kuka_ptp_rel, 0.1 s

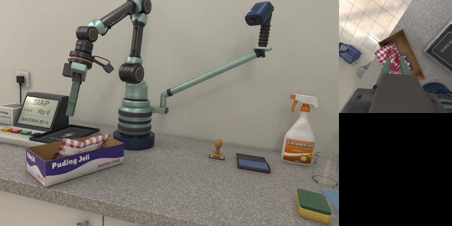R joints 13 -14 137 42 46, 317 -76 179, 24 -6 -97, -84 -51 -18, 25. Camera 901 355 326, -96 -22 -19, -24 97 8

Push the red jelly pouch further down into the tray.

PTP_REL {A1 -1.10, A2 0.41, A3 -0.31, A4 0.19, A5 -1.99}
GRIP(65.1)
